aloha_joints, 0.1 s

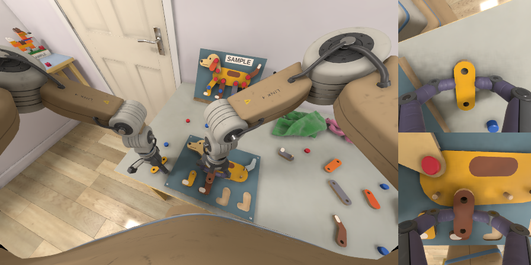R joints 100 -6 -116 107 -62 1 -46, 279 -52 38, -1 0 -100, -39 -92 1, 23, tips 0 -22 129, 0 18 130. L joints 97 17 -126 111 -56 -7 54, 319 180 -3, 0 0 -100, 59 81 0, 25, tips 0 22 128, 0 -20 128. Torso joints 475. Base. Head 0 53. Camera 98 1 555, 59 0 -80, 0 -100 0
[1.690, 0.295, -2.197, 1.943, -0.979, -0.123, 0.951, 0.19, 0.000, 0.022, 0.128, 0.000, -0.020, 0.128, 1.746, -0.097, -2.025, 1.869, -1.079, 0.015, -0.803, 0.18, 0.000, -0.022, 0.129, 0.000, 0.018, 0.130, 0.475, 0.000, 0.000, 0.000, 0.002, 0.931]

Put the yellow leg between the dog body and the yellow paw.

[1.690, 0.295, -2.197, 1.943, -0.979, -0.123, 0.951, 0.07, 0.000, 0.010, 0.123, 0.000, -0.003, 0.120, 1.736, -0.102, -2.033, 1.860, -1.074, 0.007, -0.809, 0.07, 0.000, -0.014, 0.126, 0.000, 0.004, 0.123, 0.475, 0.000, 0.000, 0.000, 0.004, 0.931]
